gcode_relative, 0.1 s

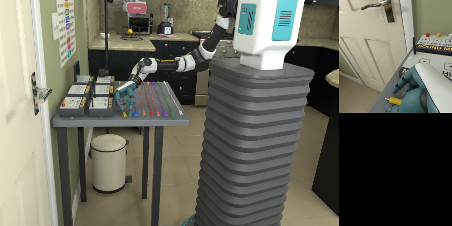R 443 -282 888, 6 73 -68, 100 -9 0, 10, tips 15 29 125, 16 64 126, 6 44 75, -10 40 66, -21 39 60. Base. Camera 844 941 1338, -42 -84 -34, -90 43 6

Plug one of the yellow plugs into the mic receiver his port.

G91 G1 X-0.1 Y-0.4 Z-0.6
